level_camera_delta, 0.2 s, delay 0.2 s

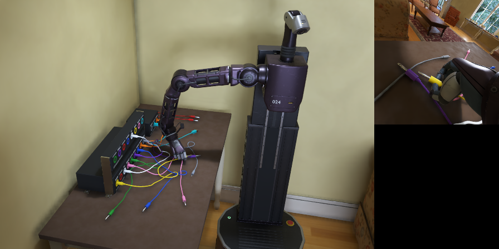R -5 1044 1528, 25 96 10, 38 0 -93, 3, tips 14 27 90, 16 48 91, 5 37 58, -8 34 52, -17 33 47. Base. Camera 1054, 1 48 88, 100 -1 0

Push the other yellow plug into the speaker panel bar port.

R500478500500500500497t501510496i502490495m500500496r500500497l500500497 B500500500
